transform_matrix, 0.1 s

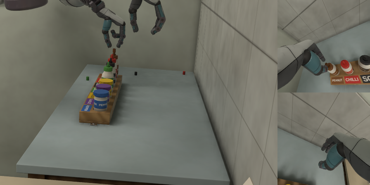R 778 68 337, 0 0 -100, 100 3 0, 46, tips 21 24 153, 34 91 154, 9 91 154. L 576 429 200, 2 1 -100, -90 -44 -2, 9, tips 21 -37 153, 23 -78 155, 9 -54 93. Base. Camera 1040 -1432 554, -17 94 -29, 98 20 7
right matrix: -0.026 1.000 0.001 0.778 1.000 0.026 0.000 0.068 0.000 0.001 -1.000 0.337; gripper: 0.046; thumb: 0.021 0.024 0.153; index: 0.034 0.091 0.154; middle: 0.009 0.091 0.154
left matrix: 0.444 -0.896 0.019 0.576 -0.896 -0.443 0.015 0.429 -0.005 -0.024 -1.000 0.200; gripper: 0.009; thumb: 0.021 -0.037 0.153; index: 0.023 -0.078 0.155; middle: 0.009 -0.054 0.093
base: 0.000 0.000 0.000

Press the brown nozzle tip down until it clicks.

left matrix: 0.444 -0.896 0.018 0.576 -0.896 -0.444 0.015 0.429 -0.005 -0.023 -1.000 0.202; gripper: 0.002; thumb: 0.022 -0.042 0.153; index: 0.024 -0.072 0.155; middle: 0.008 -0.054 0.093
